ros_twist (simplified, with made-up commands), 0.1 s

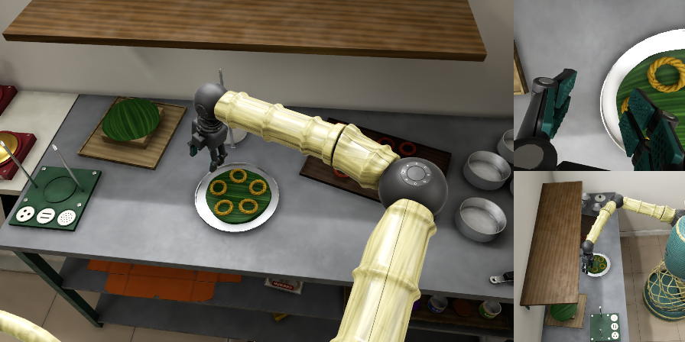R 821 70 101, 9 20 -97, -52 -82 -22, 62. Base. Camera 106 -189 958, 61 10 -78, 12 -99 -4

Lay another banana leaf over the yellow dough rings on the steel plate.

twist: {linear: {x: 0.153, y: 0.193, z: 0.001}, angular: {x: 0.29, y: -0.17, z: 0.27}}
gripper: {position: 0.033}
cmd_vel: {linear: {x: 0.000, y: 0.000}, angular: {z: 0.00}}
